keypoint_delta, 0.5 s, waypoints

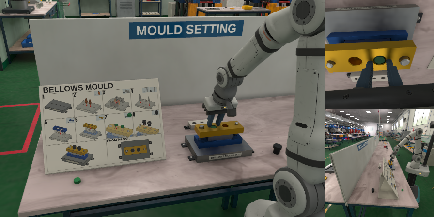R 201 506 944, -9 94 33, -96 1 -28, 25. Base. Camera 622, 1 43 90, 100 -2 0

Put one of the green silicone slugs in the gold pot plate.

R499489499504500502494500500 B500500500
